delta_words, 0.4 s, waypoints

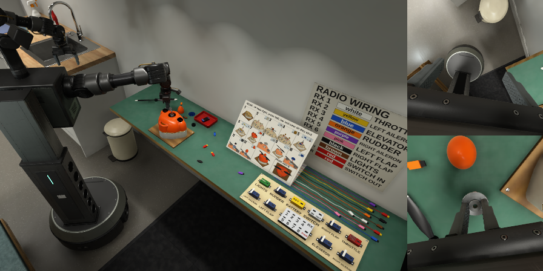R -237 1069 1395, 0 100 0, 5 0 -100, 24. L -874 824 1541, 0 100 0, 100 0 9, 110. Base. Camera 1113, 0 69 72, 100 0 0

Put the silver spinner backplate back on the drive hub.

R right 28 up 132 near 100 close 1 L left 1 near 1 tipaway 0 B500500500
